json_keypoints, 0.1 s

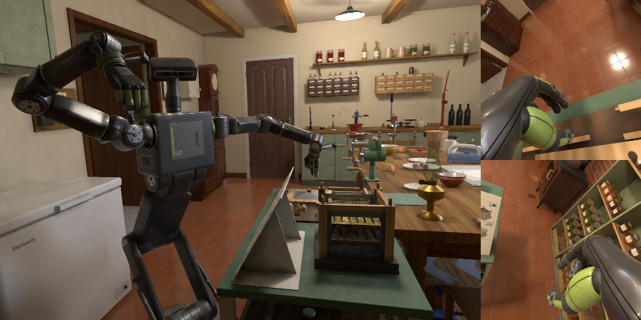R 373 -357 488, 0 0 -100, 100 0 0, 22, tips 15 21 124, 15 72 125, 6 43 74, -10 40 66, -21 39 60. L 198 787 110, -1 0 -100, 70 -72 0, 30, tips 15 -24 125, 24 -69 125, 6 -69 125, -10 -40 66, -21 -39 60. Base. Camera 1149 -770 514, -69 70 -17, 72 70 -4
{"right": {"points": [373.4, -357.3, 607.7, 352.6, -357.1, 487.7, 394.2, -357.1, 487.7], "thumb": [14.6, 21.1, 124.2], "index": [15.2, 72.0, 125.1], "middle": [6.0, 43.5, 74.4], "ring": [-10.0, 40.1, 65.9], "little": [-21.3, 39.3, 59.5]}, "left": {"points": [199.0, 786.9, 230.5, 215.9, 768.8, 110.4, 180.8, 804.9, 110.6], "thumb": [14.9, -23.9, 124.7], "index": [23.7, -69.2, 125.4], "middle": [6.5, -69.2, 125.1], "ring": [-9.6, -40.2, 65.7], "little": [-21.1, -39.1, 59.7]}, "base": [0.0, 0.0, 0.000]}

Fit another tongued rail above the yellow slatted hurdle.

{"right": {"points": [373.0, -356.4, 608.1, 352.1, -356.2, 488.1, 393.6, -356.2, 488.1], "thumb": [14.8, 21.0, 124.2], "index": [15.0, 72.2, 125.1], "middle": [6.0, 43.5, 74.5], "ring": [-10.1, 40.1, 65.9], "little": [-21.0, 39.3, 59.7]}, "left": {"points": [198.6, 787.5, 230.0, 215.7, 769.2, 109.9, 180.2, 805.7, 110.1], "thumb": [15.0, -23.2, 124.7], "ring": [-9.6, -40.2, 65.2], "little": [-20.8, -39.1, 59.3]}, "base": [-27.1, 51.5, -0.083]}
